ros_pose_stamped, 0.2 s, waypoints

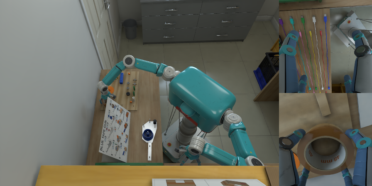R 470 -580 51, -1 0 -100, 95 -30 -1, 104, tips 0 -59 123, 59 0 124, 0 59 123, -58 0 123. L 391 234 305, 0 0 -100, 0 -100 0, 126, tips 0 73 123, 73 0 123, 0 -73 123, -73 0 123. Camera 773 310 1476, -33 -44 -83, -75 66 -5
right_pose: {position: {x: 0.4697, y: -0.5801, z: 0.0513}, orientation: {x: -0.806, y: -0.592, z: 0.003, w: 0.003}}
right_gripper: {position: 0.1044}
right_thumb: {thumb_x: 0.0000, thumb_y: -0.0591, thumb_z: 0.1234}
right_index: {index_x: 0.0591, index_y: 0.0000, index_z: 0.1235}
right_middle: {middle_x: 0.0000, middle_y: 0.0587, middle_z: 0.1233}
right_ring: {ring_x: -0.0583, ring_y: 0.0000, ring_z: 0.1232}
left_pose: {position: {x: 0.3905, y: 0.2338, z: 0.3045}, orientation: {x: 1.000, y: 0.000, z: 0.001, w: 0.001}}
left_gripper: {position: 0.1261}
left_thumb: {thumb_x: 0.0000, thumb_y: 0.0727, thumb_z: 0.1231}
left_index: {index_x: 0.0728, index_y: 0.0000, index_z: 0.1231}
left_middle: {middle_x: 0.0000, middle_y: -0.0728, middle_z: 0.1231}
left_ring: {ring_x: -0.0728, ring_y: 0.0000, ring_z: 0.1231}

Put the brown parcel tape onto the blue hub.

right_pose: {position: {x: 0.4704, y: -0.5803, z: 0.0515}, orientation: {x: -0.804, y: -0.595, z: 0.001, w: 0.000}}
right_gripper: {position: 0.0864}
right_thumb: {thumb_x: 0.0000, thumb_y: -0.0411, thumb_z: 0.1234}
right_index: {index_x: 0.0321, index_y: 0.0000, index_z: 0.1225}
right_middle: {middle_x: 0.0000, middle_y: 0.0317, middle_z: 0.1223}
right_ring: {ring_x: -0.0293, ring_y: 0.0000, ring_z: 0.1212}
left_pose: {position: {x: 0.3909, y: 0.2337, z: 0.3052}, orientation: {x: 1.000, y: 0.001, z: -0.001, w: 0.000}}
